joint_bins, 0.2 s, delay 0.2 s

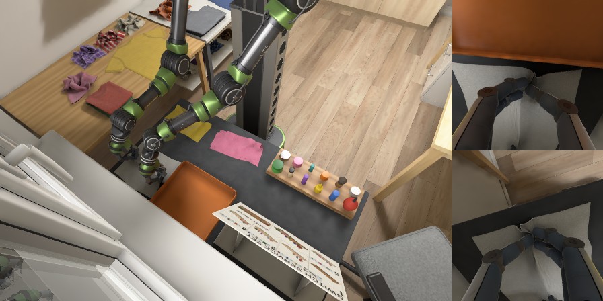R joints 1 19 71 -9 -50 -166, 649 -242 17, 0 0 -100, -98 20 0, 0, tips 0 2 142, 12 16 146, -12 16 146. L joints -29 35 45 -25 -46 -139, 655 -57 17, 0 0 -100, 100 0 0, 0, tips 0 4 142, 12 -8 145, -12 -15 144. Torso joints 623. Base. Camera 831 509 1000, -40 -34 -85, -56 83 -7

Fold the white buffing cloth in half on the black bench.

128 128 132 130 124 126 0 128 128 128 128 128 128 128 128 128 128 127 134 130 123 126 0 128 128 128 128 128 128 128 128 128 128 128 128 128
